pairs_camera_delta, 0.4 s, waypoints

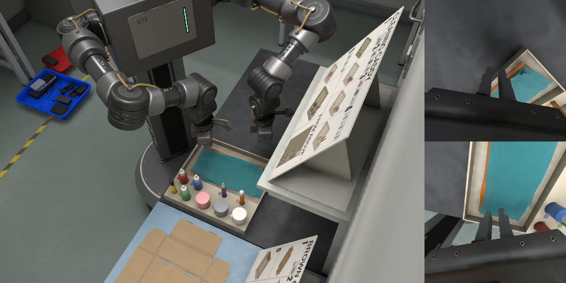R -17 18 1460, 8 60 80, 1 80 -60, 14. L 176 4 1453, 8 60 80, 1 80 -60, 14. Base. Camera 1253, -8 -60 -80

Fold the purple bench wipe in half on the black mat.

R: position x=+1 y=+9 z=-6 rotation rx=-0.8 ry=-5.3 rz=-7.0 | L: position x=+6 y=-12 z=+8 rotation rx=-0.8 ry=-5.4 rz=-7.0 | base forward=+0 left=+0 turn_left=+0.0
